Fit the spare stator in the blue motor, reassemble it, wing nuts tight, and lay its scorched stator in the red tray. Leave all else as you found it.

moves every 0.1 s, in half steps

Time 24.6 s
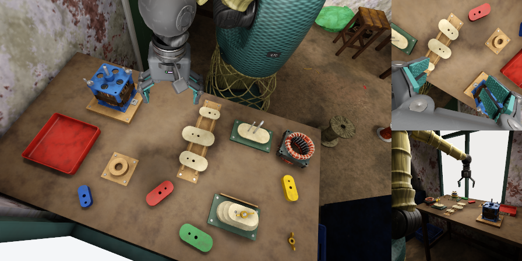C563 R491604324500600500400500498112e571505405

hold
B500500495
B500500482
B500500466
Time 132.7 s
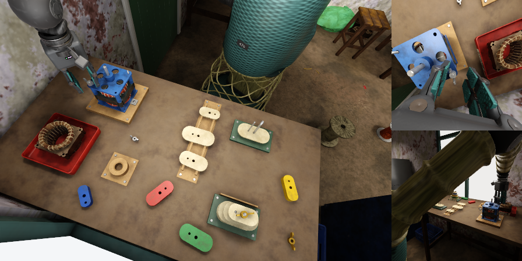C563 R424624348500600500416500446039e450542462

R501498440498490499500e503524445
R459500457500490500500e489534457
R442504498500492500500
R447502541498490499500
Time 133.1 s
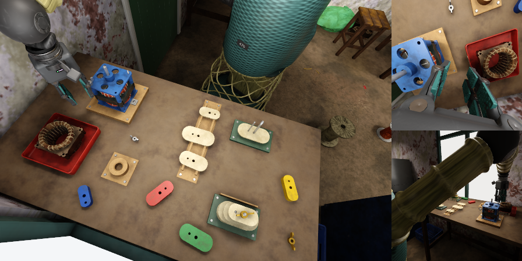C563 R419625340500600501420501440040e449547454

R449496566497490501500
R454498565499490502500
R496502557500490500500e487494559
R539498546500490500500e494486556
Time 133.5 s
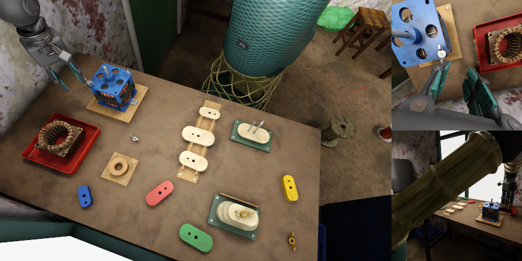C563 R411625353500600500425500434039e445546467

R557496508500490500500e507486516
R551498469502488501500e512494477
R541508467503480499500
R532512491501472498500
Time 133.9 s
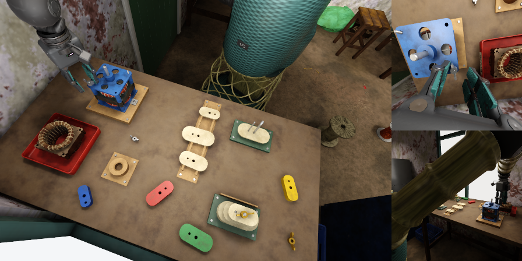C563 R422625351500600501432500426039e446545466

R516506504498480499500
hold
hold
R502498501
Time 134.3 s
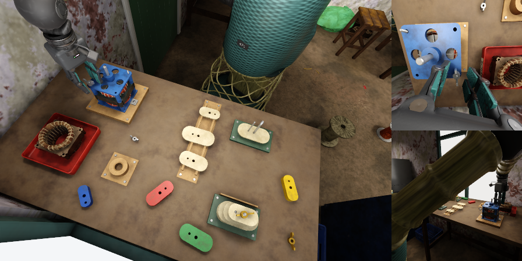C563 R424626351500600500439500421039e446545467

R502498501500500500460
R500500500500502500500
R501500498500508500500
R500500500500532500500
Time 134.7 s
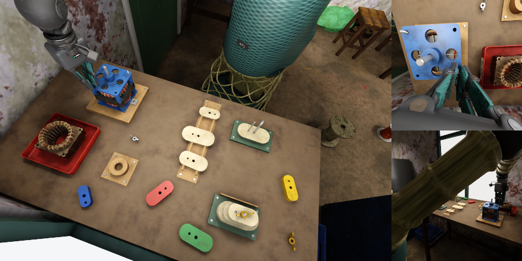C563 R424626352500600500437500422009e446545467

R500498500500556500500
R500498500502566501500e522478489
R500498500502570501500
R500498500500572500500
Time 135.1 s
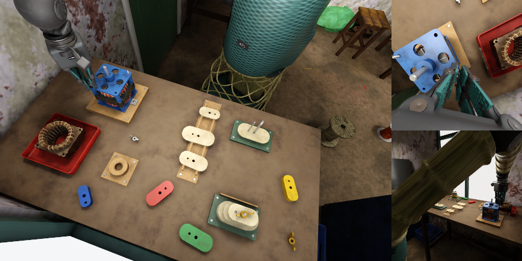C563 R424626352500600500409500459008e450540465

R500498500500572500500e527476487
R500498500502574501500
R500498500501576503500e530474484
R500498500501576503500
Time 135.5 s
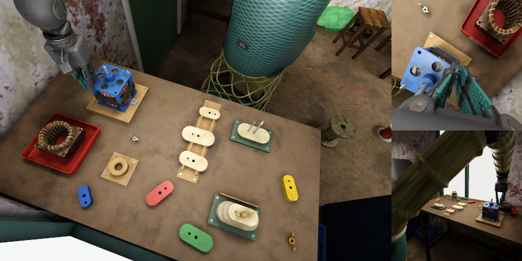C563 R424626352500600500401500512008e456535462

R500498500502576501500
R500498500500578500500
R500498500502572501500
R500498500502548501500
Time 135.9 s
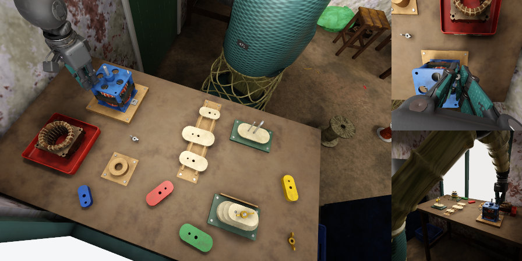C563 R424626351500600500421501561009e464530458

hold
hold
R500498500500506500531
hold
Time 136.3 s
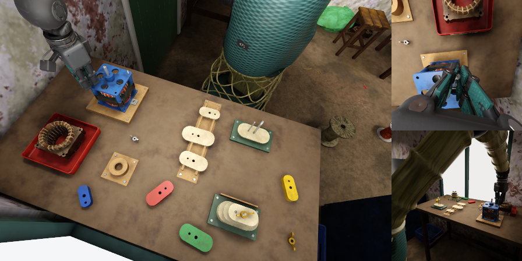C563 R424626351500600500425500566015e465529458

hold
hold
hold
hold
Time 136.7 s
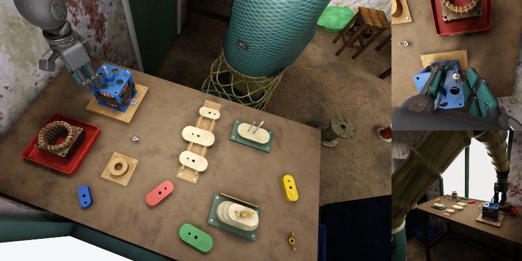C563 R424626352500600500426500568040e465529457

R500476500e500498506
R503454499500502500496e505490509
R512446492500510500500e518484499
R522452479500522500500e531482482
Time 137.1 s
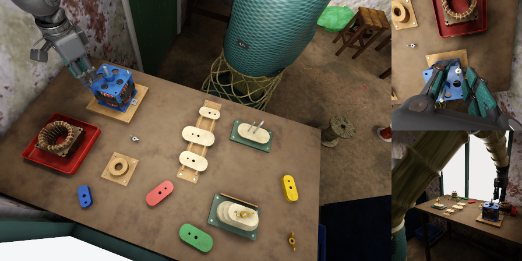C563 R425617350500600500430501572036e467527458

R541474458502544501500e547482459
R558492442502562501500
R571506432500574500500
R575510427499580502500
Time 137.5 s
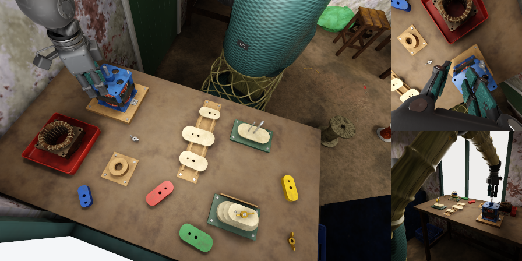C563 R436615339500600500465500594036e480523446

R572524430499578502500e576498421
R567544432500574500500
R558566444498566499500
R548576451498556499500
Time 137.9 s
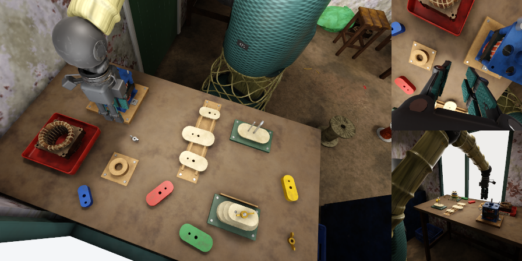C563 R452626323500600500525500597036e495524428

R543578459498546499500
R535578467500536500500
R520560482499522502500
R509542493497510501500
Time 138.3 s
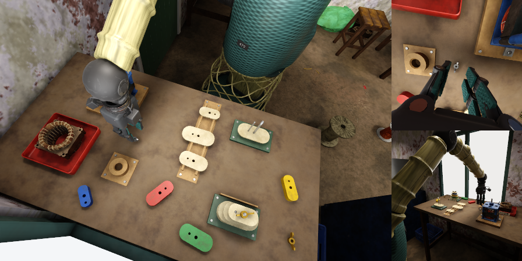C563 R458641317500600500547500589036e502530416

R503520499e491506496
R500506500500500500500
hold
hold
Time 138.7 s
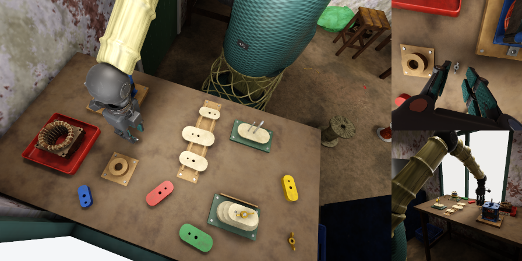C563 R459643317500600500547500588036e501531416

R498516499
R496532500
R498540499
R500536500
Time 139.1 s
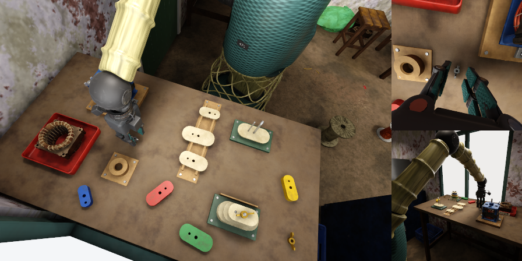C563 R458650317500600500547500588036e500533414

R500532500
R500530500
R501530503
R501526503
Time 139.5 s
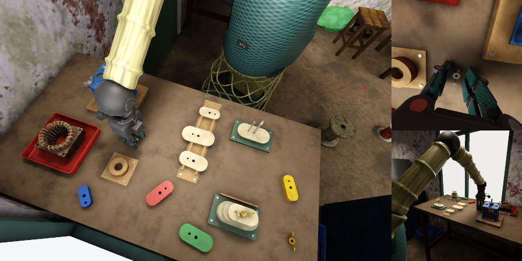C563 R458656317500600500547500588036e499536411

R500514500
hold
R500510500500500500490
R500510500500500500490
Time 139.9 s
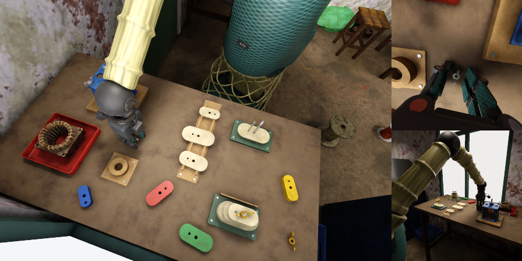C563 R458656317500600500547500588033e499536411

R500510500500500500490
R498510499500500500473
hold
R501510498
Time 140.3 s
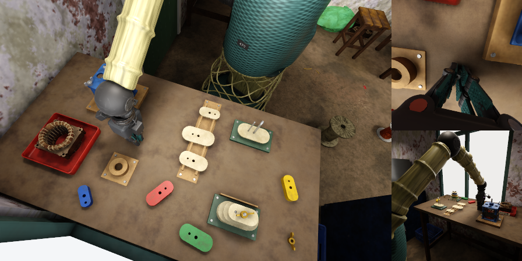C563 R458657317500600500547500588009e499536411

hold
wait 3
R500488500
R500462500
R499428502500496500500e504472528
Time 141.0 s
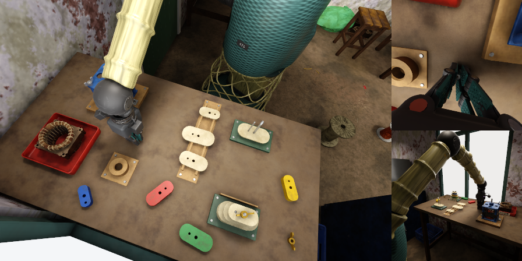C563 R458653317500600500547500588008e500535412

R501410509500488500500e499466539
R498404521500472500500e492460551
R496406531500454500500
R495410545501434498500
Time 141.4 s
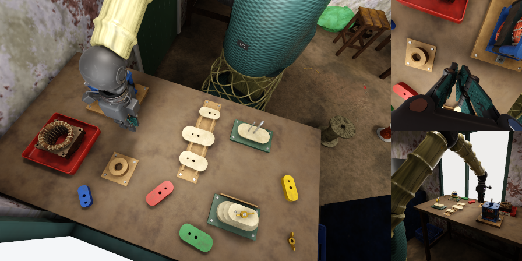C563 R457633321500600499527501596008e498526424

R493418555503420499500
R491428559503414499500
R492438562501410498500e442480591
R494460562500410500500e435490590
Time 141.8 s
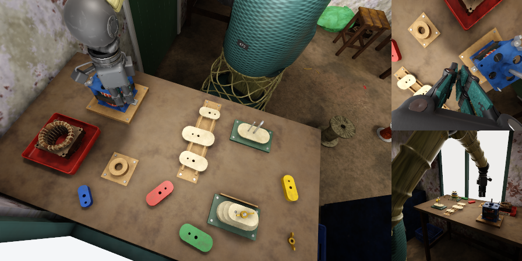C563 R456617334500600500464500593008e489519443

R493482564500408500500
R492492562503408499500
R492496562503408499500
R491498563503408499500e432520576
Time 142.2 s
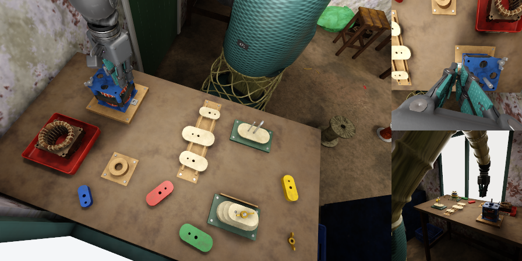C563 R454614346500600500417500556008e475520461

R491498563501410498500e432526578
R492498562501410498500e439530577
R494498556500416500500e446530569
R496510542502436501500e459526548
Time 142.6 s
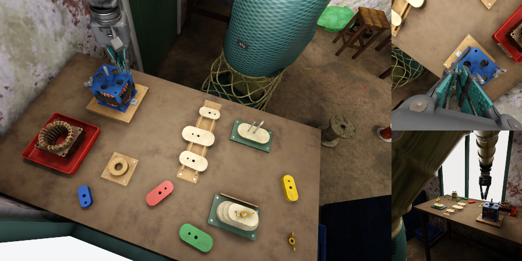C563 R452614361500600500401500483008e461526477

R498524527502460501500
R500534511503480499500
R501530503
R500520500500500500500
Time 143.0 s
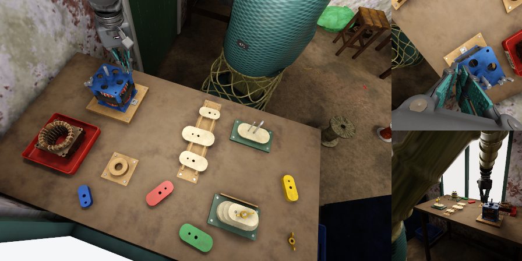C563 R452620365500600501407501465008e457529480

hold
hold
hold
R500504500
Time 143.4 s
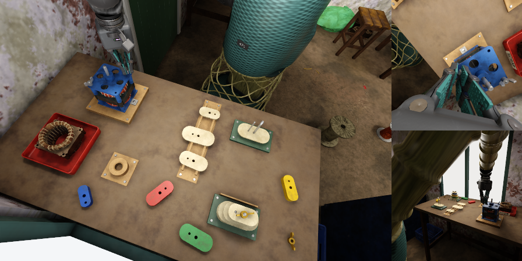C563 R452621365500600501406500465008e457530480

R500508500500502500500
R500508500500516500500
R501508498500530500500
R501506498500536500500e513488495
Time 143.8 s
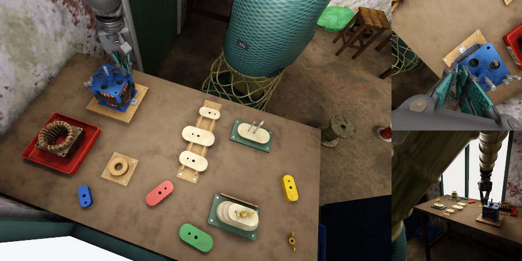C563 R452623365500600500403500476008e458528479

R500506500499536502500
R500508500499536502500
R501508498500534500500
R501508498500522500500
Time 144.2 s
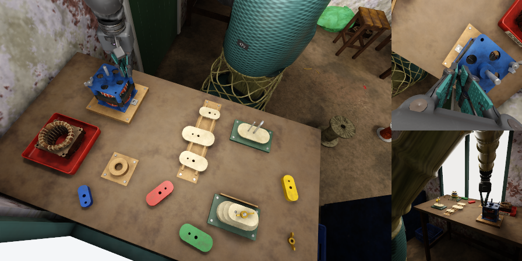C563 R452624365500600500400500503008e462525477

R500510500
R500510500
hold
hold
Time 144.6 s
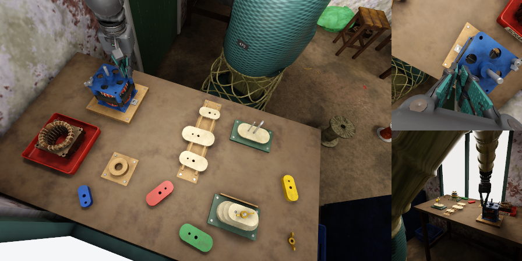C563 R452625365500600500400500506008e463525476

R500508500500546500500e519486490
R500508500500592500500e548466478
R501508498500608500500e565458468
R499506497500610500500e573458463
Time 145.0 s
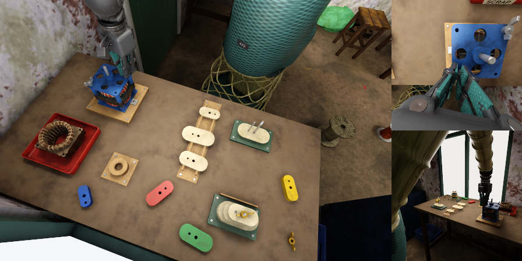C563 R452625365501600500424501565008e471519473

R498506499500612500500
R498506499502604501500e578464458
R498500499501564503500
R498494499501524503500
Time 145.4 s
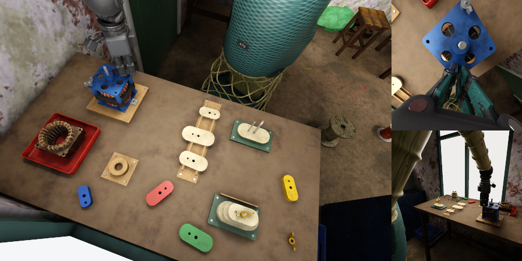C563 R452625365501600500474500597008e486512466

hold
hold
R499494497500464500531
R499494497500430500500e445522529
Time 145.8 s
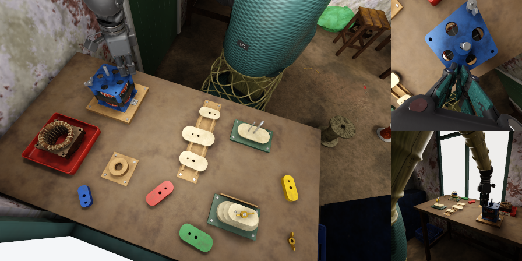C563 R452625365501600500459500591015e484512467

R498494499500418500500
R500500500500416500500
R503500499500416500500e442534526
R503500499500418500500
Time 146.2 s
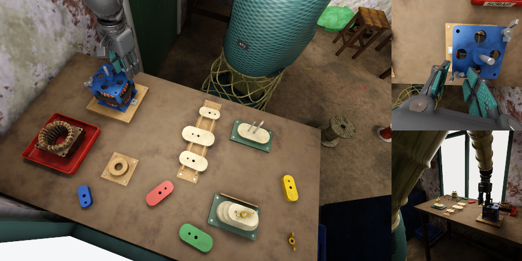C563 R452624365500600500417500555039e471519473

R500500500500418500500
R502498505500424500500e451536525
R505496536500454500500
R511496563500484500500
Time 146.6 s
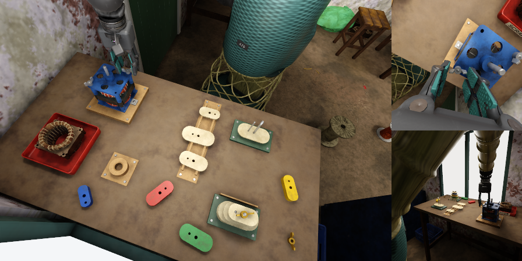C563 R452624370500600500400500506039e462525480

R548494547500496500500
R579498508500496500500
R557500461503496499500e516492461
R520500430503496499500e502510432
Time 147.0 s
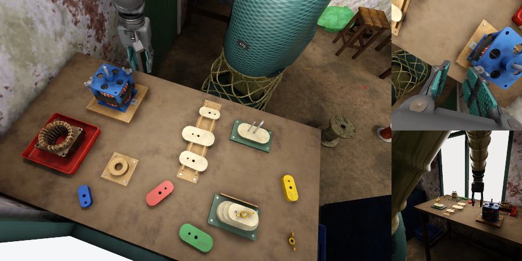C563 R464623369500600500400500503040e466521482

R498502415501496498500
R494502420498496499500
R468500452498496499500
R438500492500494500500
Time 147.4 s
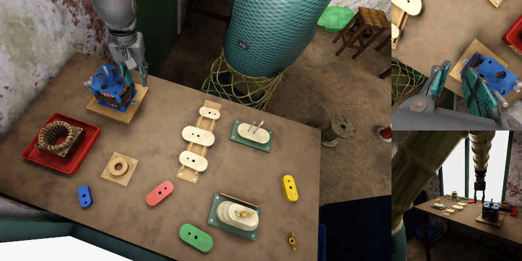C563 R459624356501600501400501500039e465525468

R448500537e473512541
R478500569497496501500
R497496587497494501500
R503498583
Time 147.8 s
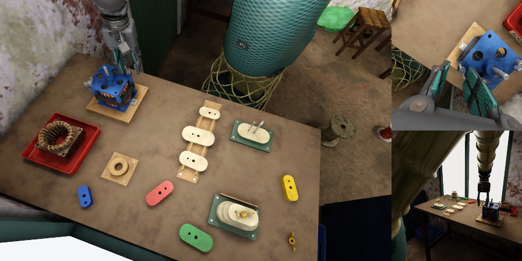C563 R454624371500600499400500496039e461526481

R531502551502496501500
R561500514502494501500
R554498468e514492467
R527498433501496498500
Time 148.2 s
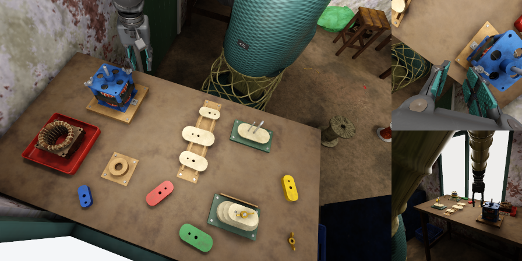C563 R463623370499600500400499493040e463523484

R508504417501494498500
R503502419500494500500
R474498448500496500500
R442498483498496499500
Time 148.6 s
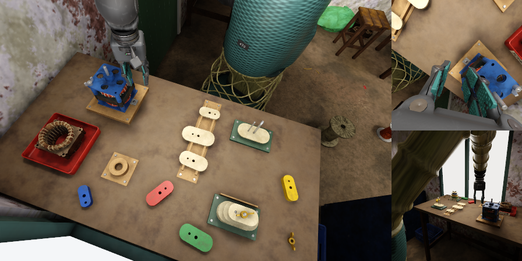C563 R460624356500600501401500489039e464526469

R444502531498496499500e472516538
R470500568497494501500e476504570
R489498586499494502500e485498585
R495498582500496500500e491496581
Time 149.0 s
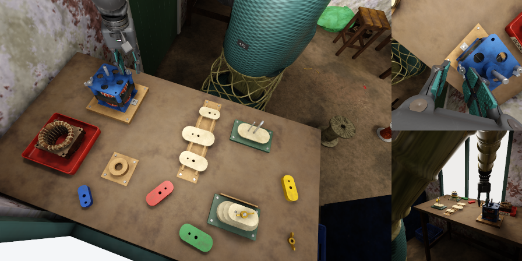C563 R453624371500600500401500485039e459528482

R525500555502496501500e503490551
R558500522502496501500
R558498474502496501500
R535498436502494501500
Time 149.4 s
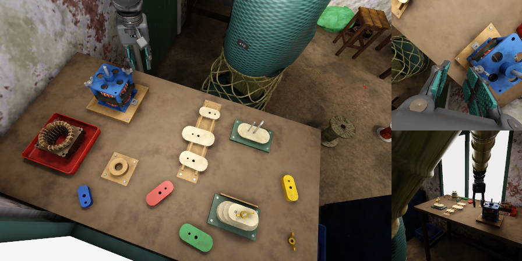C563 R463624371499600500402499482040e461525486

R519502417501494498500
R511502420501494498500
R477498445e488522454
R443500477498496499500e474526489
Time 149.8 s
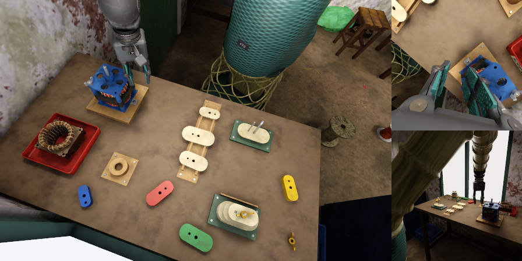C563 R461624357500600501402500479039e462527471

R442502526498494499500e474516533
R463500565e479504567
R479496584499496502500e483500584
R487498581500494500500
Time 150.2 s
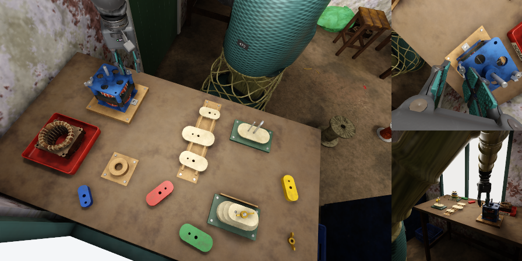C563 R453624371500600500403500475039e457529482

R520502558500494500500
R556500527
R560498481502496501500
R540498439502494501500e511496435
